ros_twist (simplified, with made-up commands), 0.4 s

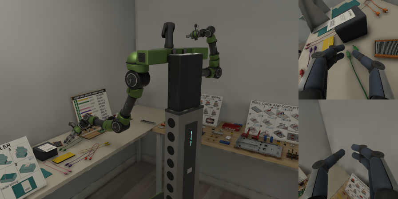R 299 -550 821, 86 -50 -13, -49 -87 8, 15, tips 0 -16 145, 12 16 147, -12 15 147. L 584 523 60, -24 85 -47, 90 1 -43, 18, tips 0 18 145, 12 -17 147, -12 -17 147. Base. Camera -997 1070 804, 73 -64 -26, -66 -75 -1

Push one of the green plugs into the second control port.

right_twist: {linear: {x: 0.000, y: 0.000, z: 0.000}, angular: {x: 0.00, y: 0.00, z: 0.00}}
right_gripper: {position: 0.015}
right_thumb: {thumb_x: 0.000, thumb_y: 0.000, thumb_z: 0.000}
right_index: {index_x: 0.000, index_y: 0.000, index_z: 0.000}
right_middle: {middle_x: 0.000, middle_y: 0.000, middle_z: 0.000}
left_twist: {linear: {x: -0.002, y: 0.002, z: -0.005}, angular: {x: 0.00, y: 0.00, z: 0.00}}
left_gripper: {position: 0.018}
left_thumb: {thumb_x: 0.000, thumb_y: 0.000, thumb_z: 0.000}
left_index: {index_x: 0.000, index_y: 0.000, index_z: 0.000}
left_middle: {middle_x: 0.000, middle_y: 0.000, middle_z: 0.000}
cmd_vel: {linear: {x: 0.000, y: 0.000}, angular: {z: 0.000}}
